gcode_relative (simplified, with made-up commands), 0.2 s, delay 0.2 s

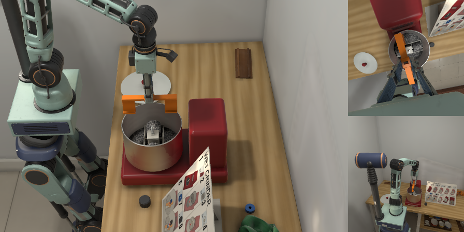R 378 -141 318, 0 1 -100, 0 -100 -1, 27. Base. Camera 476 -1382 1453, -1 71 -71, 100 -1 -3

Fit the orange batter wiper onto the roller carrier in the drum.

G91 G1 X-0.6 Y-0.7 Z-8.2 A0.0 B0.0 C0.0 S0.0
